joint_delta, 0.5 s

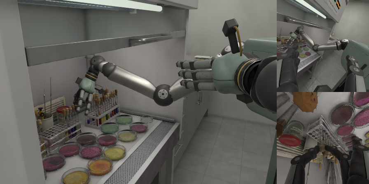R joints 56 12 37 64 6 -95 -148, 742 -517 973, 52 14 -84, -28 96 -1, 9, tips 0 -15 144, 23 82 144, 0 11 146, -23 82 144. L joints 120 68 -117 114 13 60 -153, 443 100 1263, -23 -97 -7, -95 21 25, 126, tips 0 76 145, 23 -74 147, 0 -74 147, -23 -74 147. Torso joints 701. Camera 763 520 1357, -30 -91 -30, -95 31 0

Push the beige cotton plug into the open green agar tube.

R502502499497500499501491t500505498i500500500m500490496r500500500 L500500500501500500500500
